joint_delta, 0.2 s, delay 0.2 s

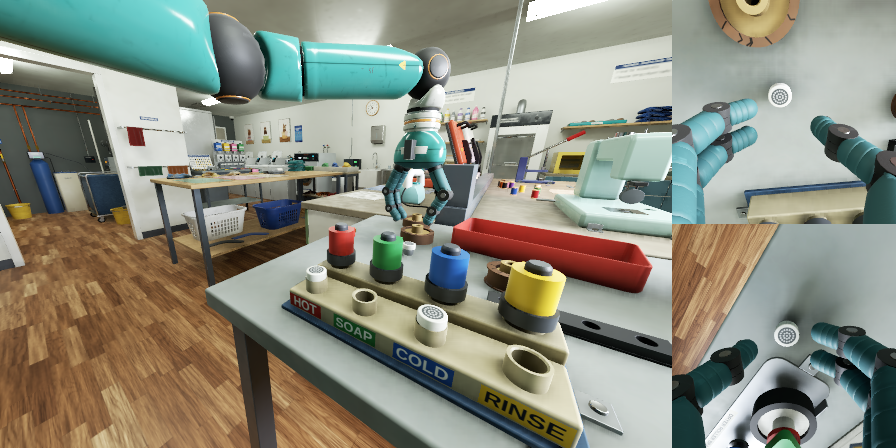R joints 118 64 -113 117 106 -61 18, 399 -177 68, 1 0 -100, 66 75 1, 40, tips 0 -29 146, 12 28 147, -12 28 146. L joints 87 56 -68 70 -88 92 -55, 565 271 84, -1 -1 -100, 3 -100 1, 40, tips 0 29 145, 12 -28 146, -12 -28 146. Torso joints 484. Base. Camera 172 68 187, 66 70 -28, 73 -68 0

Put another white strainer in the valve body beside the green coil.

R499500500499500500499501t500500500i500500500m500499500 L483498496508491479504501t500500500i500500500m500500500 B500500500
